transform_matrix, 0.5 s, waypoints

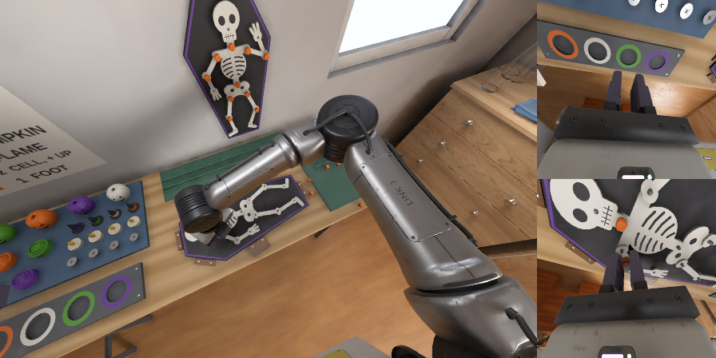R 386 73 64, 0 0 -100, 63 -77 0, 13. L 358 482 179, 0 0 -100, 9 -100 0, 18. Camera 222 -21 578, 46 -16 -87, -32 -95 0
right matrix: 0.773 0.634 -0.001 0.386 0.634 -0.773 -0.003 0.073 -0.003 0.001 -1.000 0.064; gripper: 0.013
left matrix: 0.996 0.094 0.000 0.358 0.094 -0.996 0.001 0.482 0.000 -0.001 -1.000 0.179; gripper: 0.018

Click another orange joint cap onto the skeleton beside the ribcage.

right matrix: 0.761 0.648 0.000 0.385 0.648 -0.761 0.002 0.081 0.001 -0.001 -1.000 0.059; gripper: 0.000
left matrix: 0.996 0.094 0.000 0.358 0.094 -0.996 -0.001 0.481 0.000 0.001 -1.000 0.179
